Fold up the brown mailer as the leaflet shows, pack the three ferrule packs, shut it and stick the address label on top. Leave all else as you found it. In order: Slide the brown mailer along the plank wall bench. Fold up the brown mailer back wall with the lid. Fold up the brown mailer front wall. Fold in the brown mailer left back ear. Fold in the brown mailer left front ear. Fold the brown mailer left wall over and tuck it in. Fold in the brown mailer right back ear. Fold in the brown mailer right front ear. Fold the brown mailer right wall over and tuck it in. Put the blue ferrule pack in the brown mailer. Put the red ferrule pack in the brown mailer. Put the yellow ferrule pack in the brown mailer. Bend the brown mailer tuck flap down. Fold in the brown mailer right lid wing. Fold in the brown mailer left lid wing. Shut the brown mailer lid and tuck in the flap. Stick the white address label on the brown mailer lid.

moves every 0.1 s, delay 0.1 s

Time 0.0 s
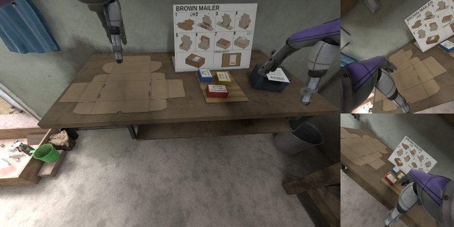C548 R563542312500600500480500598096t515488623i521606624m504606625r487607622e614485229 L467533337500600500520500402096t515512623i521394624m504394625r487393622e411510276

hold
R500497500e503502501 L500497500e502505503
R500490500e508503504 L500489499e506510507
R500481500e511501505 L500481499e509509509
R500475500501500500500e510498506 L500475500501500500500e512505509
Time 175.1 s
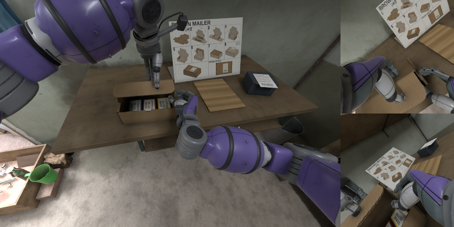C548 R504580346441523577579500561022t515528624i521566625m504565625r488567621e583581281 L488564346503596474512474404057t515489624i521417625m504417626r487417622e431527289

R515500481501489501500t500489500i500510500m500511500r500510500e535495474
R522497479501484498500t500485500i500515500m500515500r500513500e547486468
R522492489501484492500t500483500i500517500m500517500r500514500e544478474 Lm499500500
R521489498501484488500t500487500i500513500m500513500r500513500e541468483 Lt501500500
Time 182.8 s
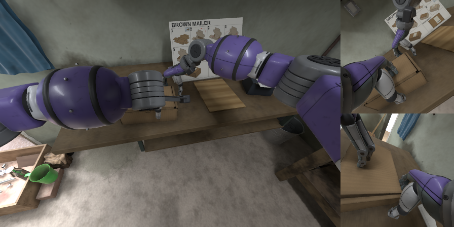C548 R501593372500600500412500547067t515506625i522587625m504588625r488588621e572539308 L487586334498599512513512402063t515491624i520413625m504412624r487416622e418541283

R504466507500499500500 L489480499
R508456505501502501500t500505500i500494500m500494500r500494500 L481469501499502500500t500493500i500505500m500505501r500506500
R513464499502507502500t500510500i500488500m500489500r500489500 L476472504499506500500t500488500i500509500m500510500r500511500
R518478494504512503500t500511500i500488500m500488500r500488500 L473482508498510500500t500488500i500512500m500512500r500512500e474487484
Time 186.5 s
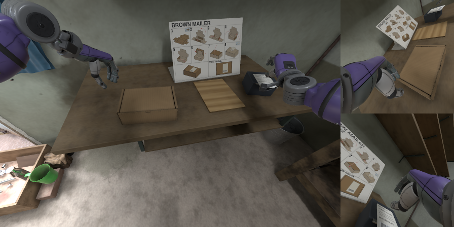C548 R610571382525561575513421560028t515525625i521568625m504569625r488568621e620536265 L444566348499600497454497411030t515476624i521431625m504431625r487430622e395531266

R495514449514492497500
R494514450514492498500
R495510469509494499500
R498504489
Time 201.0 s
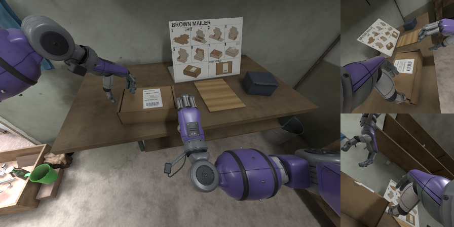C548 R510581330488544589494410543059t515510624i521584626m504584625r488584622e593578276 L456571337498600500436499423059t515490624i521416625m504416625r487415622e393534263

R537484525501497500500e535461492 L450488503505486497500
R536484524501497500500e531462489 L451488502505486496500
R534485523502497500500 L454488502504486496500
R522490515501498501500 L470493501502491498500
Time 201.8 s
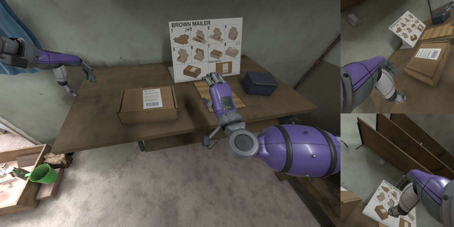C548 R531572344482541589492409540060t515509624i521584626m504584625r488585622e612556271 L427564339504599509461510409060t515490624i521416625m504416625r487415622e383533247

L500500500
hold
hold
hold
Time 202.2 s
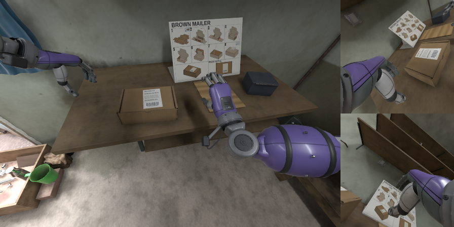C548 R531572344482541589492409540060t515509624i521584626m504584625r488585622e612556271 L427564339504599509460510409060t515490624i521416625m504416625r487415622e383533247

hold
hold
hold
hold
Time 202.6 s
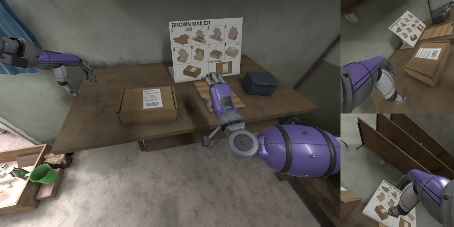C548 R531572344482541589492409540060t515509624i521584626m504584625r488585622e612556271 L427564339504599509460510409060t515490624i521416625m504416625r487415622e383533247

done
